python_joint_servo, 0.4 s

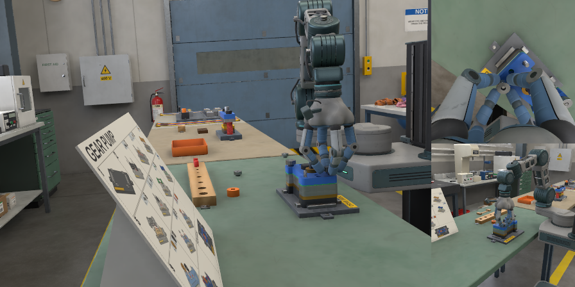R joints 12 -88 16 102 0 62 169, 309 333 954, 0 0 -100, -4 -100 0, 24, tips 0 -21 157, 22 0 157, 0 22 158, -21 0 158. Torso joints 567. Base. Camera 657 1271 1177, -9 -98 -16, -99 10 -6
arm.servo_j([0.208, -1.544, 0.287, 1.778, -0.008, 1.080, 2.956])
arm.gripper.move(0.024)
arm.move_thumb(0.000, -0.021, 0.157)
arm.move_index(0.022, 0.000, 0.157)
arm.move_middle(0.000, 0.022, 0.158)
arm.move_ring(-0.021, 0.000, 0.158)
torso.move(0.567)
base.move(0.000, 0.000, 0.000)

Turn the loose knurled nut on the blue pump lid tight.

arm.servo_j([0.209, -1.544, 0.288, 1.778, -0.006, 1.079, 2.950])
arm.gripper.move(0.036)
arm.move_thumb(0.000, -0.028, 0.157)
arm.move_index(0.027, 0.000, 0.158)
arm.move_middle(0.000, 0.028, 0.158)
arm.move_ring(-0.028, 0.000, 0.158)
